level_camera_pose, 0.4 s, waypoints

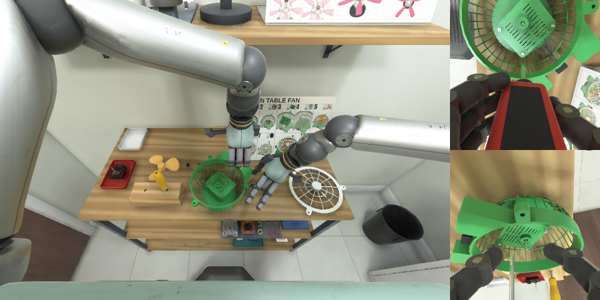R 106 542 316, -52 85 10, -20 -1 -98, 38, tips 0 -31 145, 23 99 133, 0 26 147, -23 99 133. L 41 453 353, 0 100 2, -1 -2 100, 35, tips 0 26 144, 23 -23 146, 0 -27 146, -23 -26 146. Base. Head 0 50. Camera 699, 0 77 64, 100 0 0
R526635329448585510480499402038t500500500i500500500m500500500r500500500 L510613338500600502499498600035t500500500i500500500m500500500r500500500 B500500500 E500500

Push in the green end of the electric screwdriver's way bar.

R528637329453588510479500402026t500507499i500504496m500491498r500504496 L510613338500600503499497600020t500458475i500523491m500524492r500525491
